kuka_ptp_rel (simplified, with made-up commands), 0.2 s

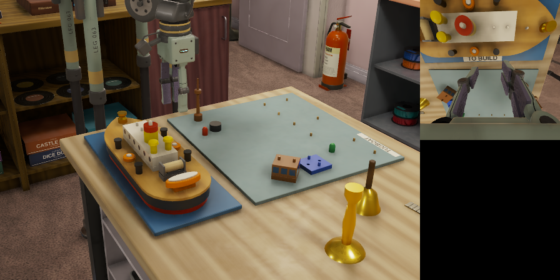R joints -37 110 85 108 70 88 24, 664 -157 145, 1 0 -100, -100 9 -1, 47. Torso joints 584. Base. Camera 1593 -656 587, -75 47 -46, 53 85 0

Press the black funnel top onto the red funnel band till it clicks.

PTP_REL {A1 -6.87, A2 -0.77, A3 -0.16, A4 6.19, A5 0.87, A6 -1.18, A7 -1.27}
